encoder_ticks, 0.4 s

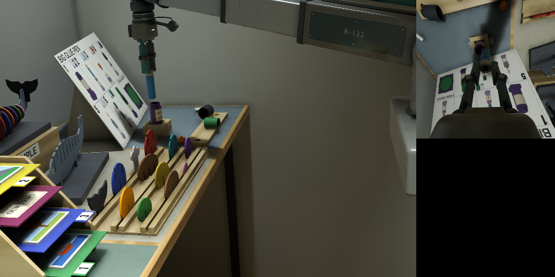R joints 30 97 210 210 0 -98 -20, 808 -432 214, 0 1 -100, 16 99 1, 23. Torso joints 681. Base. Camera 259 1172 540, 22 -92 -32, -98 -21 -7
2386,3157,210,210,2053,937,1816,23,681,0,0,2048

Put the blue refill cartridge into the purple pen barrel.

2399,3147,214,214,2045,949,1811,20,681,0,0,2048
